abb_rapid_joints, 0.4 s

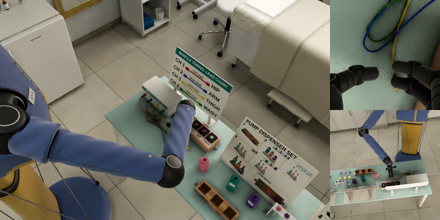R joints 68 31 -96 86 -71 -19 118, 759 -159 848, 2 -2 -100, 90 43 1, 21, tips 0 -22 158, 15 21 161, -15 22 160. Torso joints 932. Base. Camera 344 -920 2337, 24 55 -80, 92 -39 0
MoveAbsJ [68.3,31.1,-96.1,86.2,-71.2,-19.2,117.6], vmax, fine, tool0;
g_MoveTo 21.3;
Set_thumb [0.0,-22.3,158.5];
Set_index [15.2,21.3,160.5];
Set_middle [-15.2,21.6,160.0];
Set_torso [931.5];
Set_base [0.0,0.0,0.0];

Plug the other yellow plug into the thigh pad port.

MoveAbsJ [69.4,32.4,-97.3,87.3,-67.8,-19.2,102.6], vmax, fine, tool0;
g_MoveTo 21.0;
Set_thumb [0.0,-23.0,158.5];
Set_index [15.2,21.7,160.7];
Set_middle [-15.2,21.3,159.9];
